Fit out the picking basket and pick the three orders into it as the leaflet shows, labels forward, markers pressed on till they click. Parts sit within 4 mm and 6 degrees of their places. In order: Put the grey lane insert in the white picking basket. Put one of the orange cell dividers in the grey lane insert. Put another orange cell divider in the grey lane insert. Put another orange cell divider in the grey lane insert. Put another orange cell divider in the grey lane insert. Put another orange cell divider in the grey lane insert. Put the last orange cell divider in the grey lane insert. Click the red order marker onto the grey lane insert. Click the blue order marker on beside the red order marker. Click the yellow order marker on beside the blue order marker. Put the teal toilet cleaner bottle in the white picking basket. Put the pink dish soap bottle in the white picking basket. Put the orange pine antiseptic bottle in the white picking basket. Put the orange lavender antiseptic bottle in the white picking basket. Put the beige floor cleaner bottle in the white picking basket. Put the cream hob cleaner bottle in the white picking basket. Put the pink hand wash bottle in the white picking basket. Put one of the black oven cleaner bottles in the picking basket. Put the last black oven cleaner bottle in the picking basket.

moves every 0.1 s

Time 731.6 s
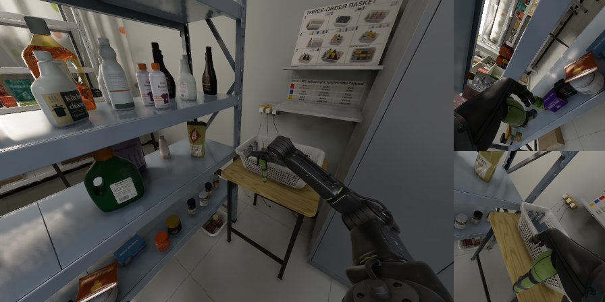C529 R541601388503599514494487599096t515490624i521599626m504603625r487604621l472603603e595588313 L396644270451586487578536448011t515467625i524440625m506440625r490460565l478461559e433636191 E471529

L502452520496502508500e500503541
L501452520496502508500e506503544
L502452520496503508500
L502452520496503508500
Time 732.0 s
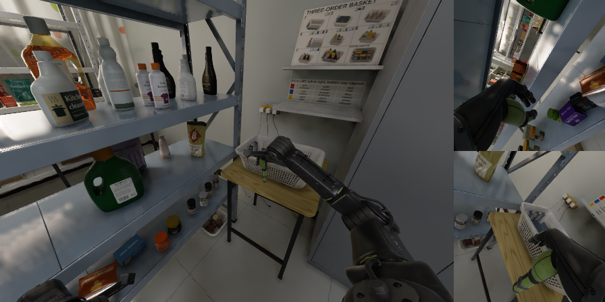C529 R541601388503599514494487599096t515490624i521599626m504603625r487604621l472603603e595588313 L396622279441579484571542443012t515467625i524440625m506440625r490460566l478461559e433636210 E471529

L501451520496502508500e498491546
L500452520496502508500e497488546
L495454520497502508500
L487458520497502508500
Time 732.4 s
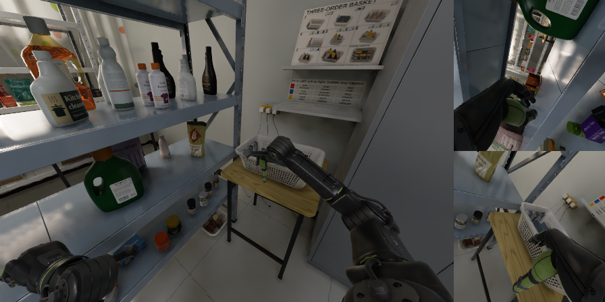C529 R541601388503599514494487599096t515490624i521599626m504603625r487604621l472603603e595588313 L395601288431570481564546438012t515467625i524440625m506440625r490460566l478461559e430631230 E471529

L477467518497502506500
L469477515498501504500e474483514
L464487512500501503500e472486503
L460493510
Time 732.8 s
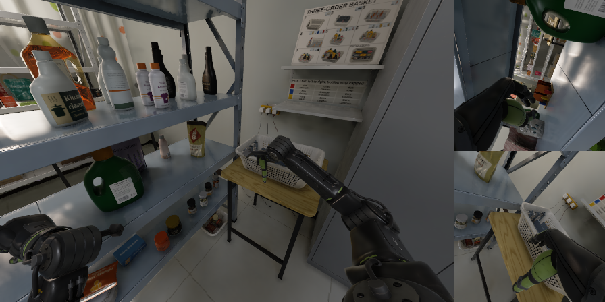C529 R541601388503599514494487599096t515490624i521599626m504603625r487604621l472603603e595588313 L383590296426564480559549436012t515467625i524440625m506440625r490460566l478461559e420623238 E471529

L459499508500501501500
L460502507e490496495
L459503506e491496496
L459503506
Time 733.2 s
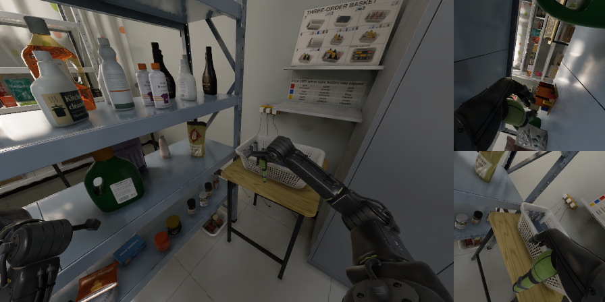C529 R541601388503599514494487599096t515490624i521599626m504603625r487604621l472603603e595588313 L365590300425563480558549435012t515467625i524440625m506440625r490460566l478461559e414621237 E471529

L458503506
L458503507
L459503507
L459503506
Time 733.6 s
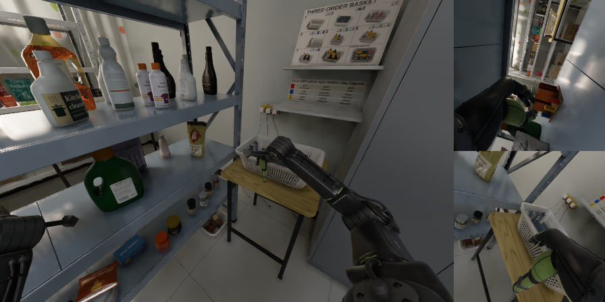C529 R542601388503599514494487599096t515490624i521599626m504603625r487604621l472603603e596588313 L347592303425563480559549435012t515467625i524440625m506440625r490460566l478461559e408616236 E471529

L459503506
L458503507
L459503507
L459503506
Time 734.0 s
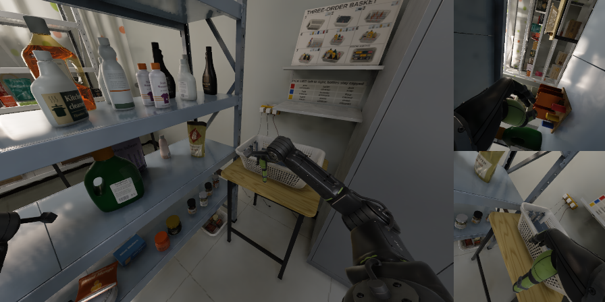C529 R542601388503599514494487599096t515490624i521599626m504603625r487604621l472603603e596588313 L329593307425563480559549435012t515467625i524440625m506440625r490460566l478461559e402610238 E471529

L459503506
L460503506
L465503506
L472502505
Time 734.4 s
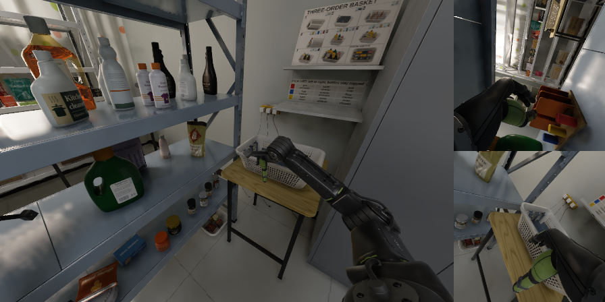C529 R542601388503599514494487599096t515490624i521599626m504603625r487604621l472603603e596588313 L311594310425563480559549435012t515467625i524440625m506440625r490460566l478461559e398601242 E471529

L485501502
hold
hold
L500499499
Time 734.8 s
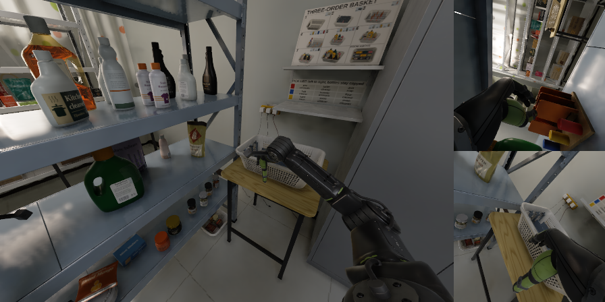C529 R542601388503599514494487599096t515490624i521599626m504603625r487604621l472603603e596588313 L308595310425563481558549435012t515467625i524440625m506440625r490460566l478461559e397599243 E471529

L499500499500500499500
L497501499499500497500
L495503498497500496500
L493504498496500495500
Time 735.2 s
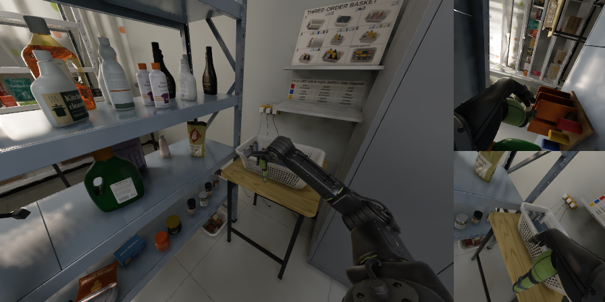C529 R542601388503599514494487599096t515490624i521599626m504603625r487604621l472603603e596588313 L306596310427565479560545434012t515467625i524440625m506440625r490460566l478461559e396597244 E471529

L492504497496499494500
L493505497496499495500
L495507498496500496500
L497509499498500497500
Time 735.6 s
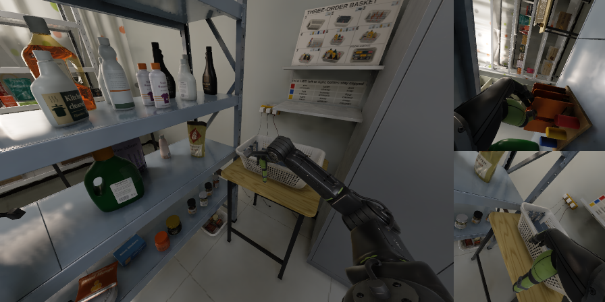C529 R542601388503599514494487599096t515490624i521599626m504603625r487604621l472603603e596588313 L303599309433569474564536432012t515467625i524440625m506440625r490460566l478461559e395593246 E471529

L499509499
L500506499
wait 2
L500499498
hold
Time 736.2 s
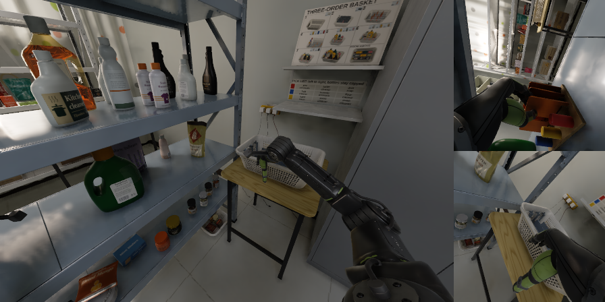C529 R542601388503599514494487599096t515490624i521599626m504603625r487604621l472603603e596588313 L303602309433570474564535432012t515467625i524440625m506440625r490460566l478461559e395593246 E471529

Lt500494500i500504500m500505500
hold
Lt500494500i500504500m500505500
Lt500495500i500504500m500506500
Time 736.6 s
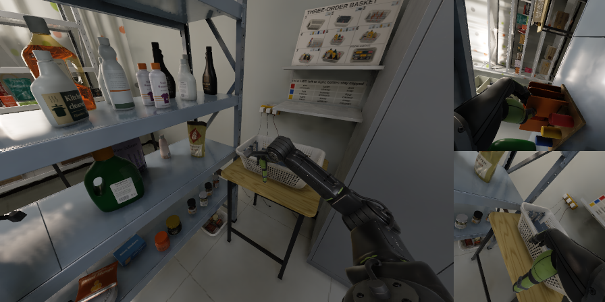C529 R542601388503599514494487599096t515490624i521599626m504603625r487604621l472603603e596588313 L303602309434570474564535432003t515462625i524444625m506444626r490460566l478461559e395593246 E471529

Lt500500499i500504500m500501499
Lt500500499i500505500m500500499
Lt501492498i499501500m500504498
Lt502484495i499503498m500508497r500499498l501500498
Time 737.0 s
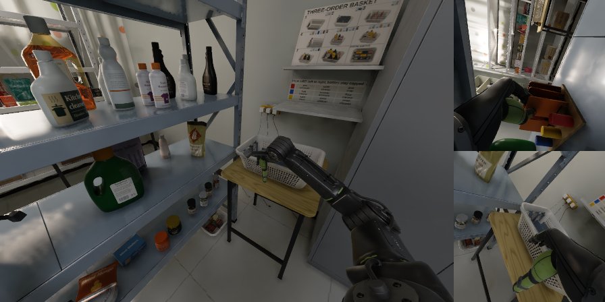C529 R542601388503599514494487599096t515490624i521599626m504603625r487604621l472603603e596588313 L303602309434570474564535432001t515461625i524447626m506445626r490460566l478461559e395593246 E471529

Lt502477492i498506496m499511495r500500497
Li498509496m499512494l501500497
Lr500500497
Lt503480492m499513494r500500497l501500498
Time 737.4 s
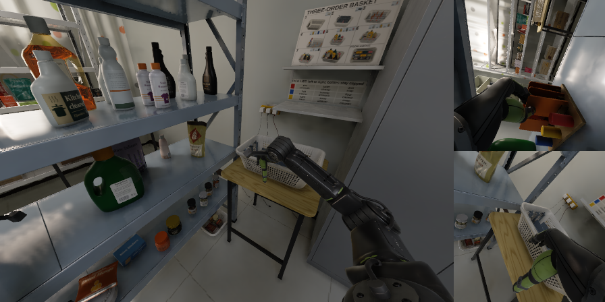C529 R542601388503599514494487599096t515490624i521599626m504603625r487604621l472603603e596588313 L303602309434570474564535432000t514459624i524447625m507445626r491460562l479461556e395593246 E471529

L500495499l500500498
L500489499499501500500r500500497l500500498
L502484498500501501500
L505483497502500503500r499499497l500499498
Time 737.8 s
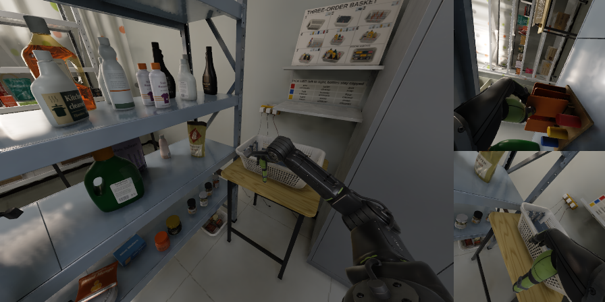C529 R542601388503599514494487599096t515490624i521599626m504603625r487604621l472603603e596588313 L304597309433569474563536431000t515459624i524447625m507446626r491460559l479461554e395592246 E471529

L509483496504500505500
L513482496506500507500
L518484495506500507500m498510495r500499499l500499498
L524488494504500505500
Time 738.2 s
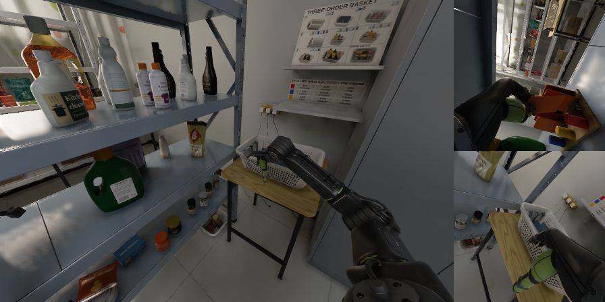C529 R542601388503599514494487599096t515490624i521599626m504603625r487604621l472603603e596588313 L310590308426564480559547434000t515459625i524447625m506447626r490459557l478459552e396599242 E471529

L534492493502500503500e507519489
L544496491r500499499l500499499e510522489
L550499489500499500500e514523491
L552500489
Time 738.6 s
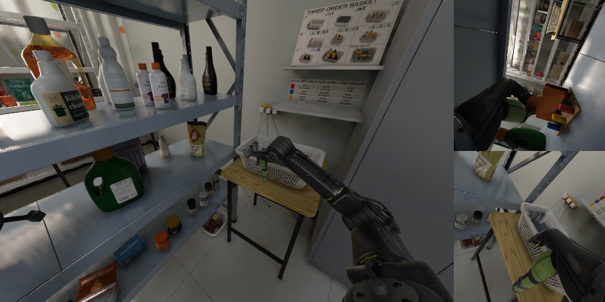C529 R542601388503599514494487599096t515490624i521599626m504603625r487604621l472603603e596588313 L330589304425563481558550435000t515459625i524447625m505447626r490458556l478458551e400609237 E471529

L552500490
L553500490
L552500489
L552500489
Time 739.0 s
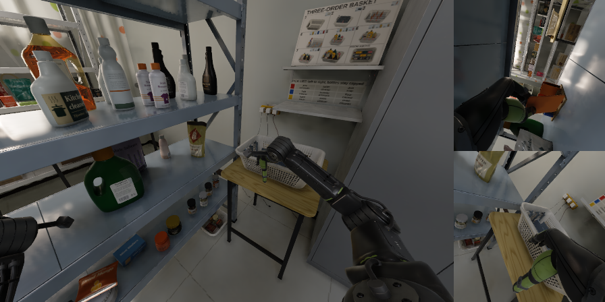C529 R542601388503599514494487599096t515490624i521599626m504603625r487604621l472603603e596588313 L353589299425563481558550435000t515460625i524447625m505447626r490458556l478458551e408617235 E471529

L552500489
L552500489t501480492r500499500
L553500489e518509505
L552499490
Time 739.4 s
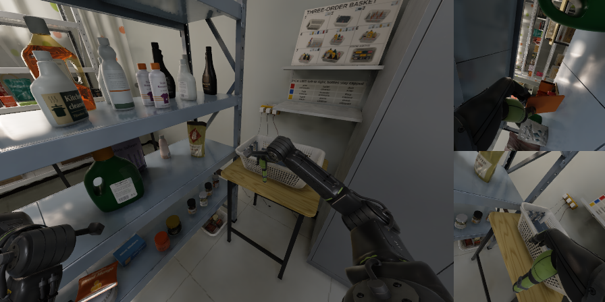C529 R541601388503599514494487599096t515490624i521599626m504603625r487604621l472603603e595588313 L376588295425563481558550435000t515460625i524447625m505447626r490457556l478458551e416622236 E471529

L552500492499501500500
L553501495499502500500
L552502503499505500500
L548504514498510500500e520502510
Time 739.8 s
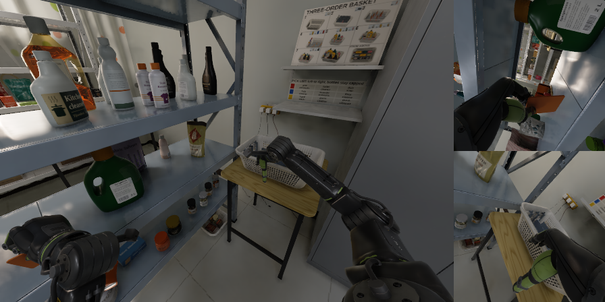C529 R541601388503599514494487599096t515490624i521599626m504603625r487604621l472603603e595588313 L398589295424563485554549431000t515460625i524447625m505447626r490457556l478458551e426625239 E471529

L543506525498514500500e517501509
L538507532498517500500e515500508
L534507534497518500500e513500507
L532506533498518500500e510499507
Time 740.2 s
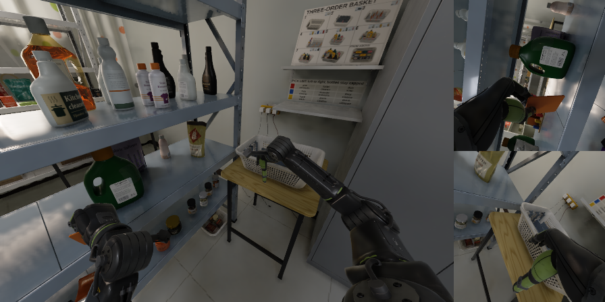C529 R541601388503599514494487599096t515490624i521599626m504603625r487604621l472603603e595588313 L415593310422562502534546418000t515460625i524447625m505447626r490457556l478458551e433626242 E471529

L531503532498519500500
L531500531498519500500e504495509
L529497528498519501500t500480492i498509496m500509495e492490511
L527493526499519501500e489488512
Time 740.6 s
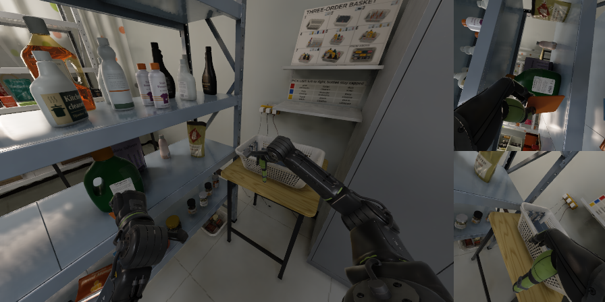C529 R541601388503599514494487599096t515490624i521599626m504603625r487604621l472603603e595588313 L428593324424561522509544410000t514460625i524447625m505447626r490457556l478458551e433623246 E471529

L525491524498519500500e495490512
L525487523498519500500e496488514
L524485522499519501500e486483515
L523483521499519501500e477476517
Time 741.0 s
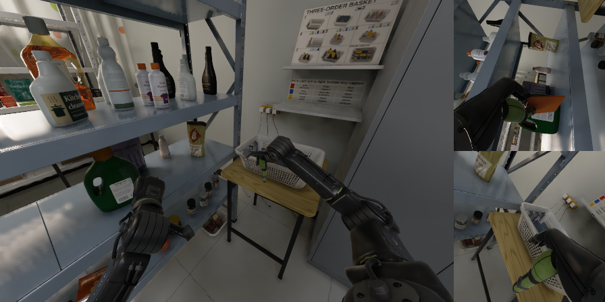C529 R541601388503599514494487599096t515490624i521599626m504603625r487604621l472603603e595588313 L440587336433562541483541410000t514460625i524447625m506447626r490457556l478458551e429617252 E471529

L522483520498519501500e475472517
L522483520498519501500e478471516
L521483520498519500500e486475514
L521483520499518500500e487475513
